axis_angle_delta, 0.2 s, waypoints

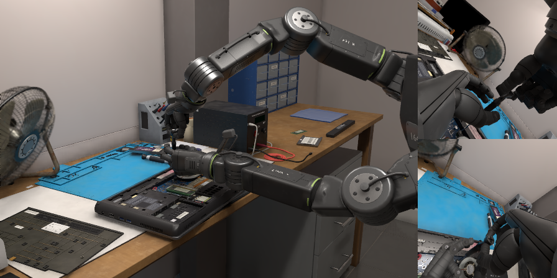R 664 -245 134, 8 -5 -100, 40 -91 7, 2, tips 15 28 89, 16 48 90, 5 38 53, -9 36 47, -18 35 43. L 662 -234 110, 23 -97 1, -97 -23 0, 23, tips 13 -22 105, 20 -57 106, 5 -57 105, -8 -34 55, -18 -33 50. Camera 730 846 450, -14 -95 -28, -99 14 0

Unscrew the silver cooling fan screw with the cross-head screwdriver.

right position: -0.2 0.2 -0.4; rotation: 0.00 0.02 1.00 27.0; gripper: 0.0; thumb: 0.2 1.2 -0.4; index: 0.3 -1.4 -0.8; middle: 0.0 0.0 0.0; ring: 0.0 -0.1 0.0; little: 0.1 -0.1 0.1
left position: 0.1 -0.1 -0.1; rotation: 0.38 0.03 0.93 0.3; gripper: 2.3; thumb: 0.0 0.0 0.0; index: 0.0 0.1 0.0; middle: 0.0 0.1 0.0; ring: 0.0 -0.1 0.0; little: 0.0 0.0 0.0
